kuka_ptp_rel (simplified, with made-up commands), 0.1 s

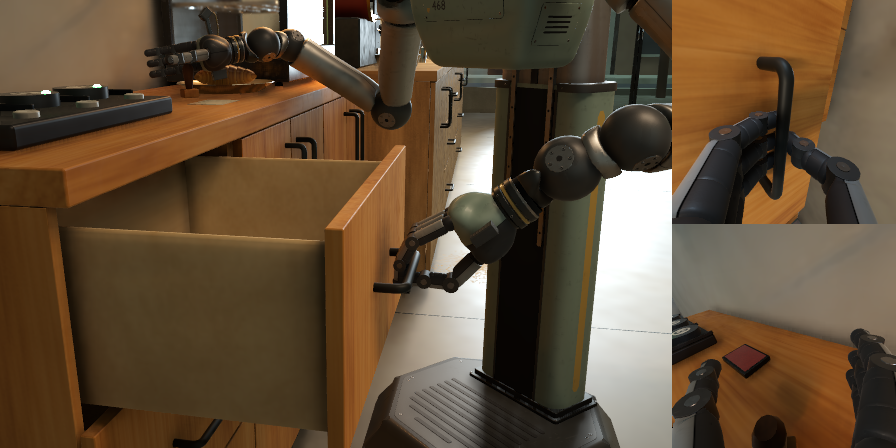R joints -20 23 55 128 -49 -15 146, 495 -515 976, 99 -4 -14, -5 -100 -7, 126, tips 0 -75 145, 23 74 147, 0 74 147, -23 74 147. L joints -23 40 14 118 -56 -11 37, 449 259 725, 55 -56 -62, -44 44 -78, 0, tips 0 5 143, 23 -7 147, 0 -7 146, -23 -6 146. Torso joints 637. Camera 961 888 1019, -52 -81 -27, -84 54 -1

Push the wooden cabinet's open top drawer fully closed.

R: PTP_REL {A1 0.10, A2 0.08, A3 -0.11, A4 -0.28, A5 0.04, A6 0.00, A7 -0.11}
L: PTP_REL {A1 2.70, A2 -0.32, A3 -2.42, A4 -0.53, A5 0.05, A6 -1.65, A7 0.64}
L: SET_index({index_x 0.0, index_y 1.1, index_z 0.0})
L: SET_middle({middle_x 0.0, middle_y 1.1, middle_z 0.0})
